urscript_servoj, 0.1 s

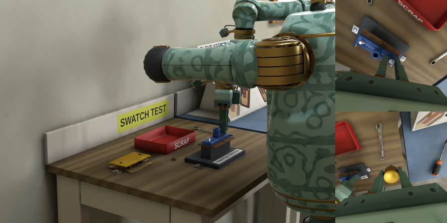R joints 122 64 -105 121 -113 110 -160, 406 -287 1061, 1 1 -100, 0 -100 -1, 37. L joints 91 1 -94 102 117 -107 -24, 351 -69 942, 0 1 -100, 35 -94 -1, 21. Torso joints 322. Base. Camera -387 1345 1387, 54 -81 -24, -83 -56 1
servoj([2.1226, 1.1190, -1.8292, 2.1144, -1.9739, 1.9140, -2.7860]) # right
rq_move(169) # right
servoj([1.5967, 0.0161, -1.6345, 1.7769, 2.0435, -1.8624, -0.4220]) # left
rq_move(207) # left
set_torso([0.322])
set_base([0.000, 0.000, 0.0000])

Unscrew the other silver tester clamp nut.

servoj([2.1235, 1.1187, -1.8289, 2.1141, -1.9733, 1.9155, -2.7868]) # right
rq_move(181) # right
servoj([1.5183, 0.0213, -1.5669, 1.7803, 2.0344, -1.9740, -0.8749]) # left
set_base([0.000, 0.000, 0.0001])
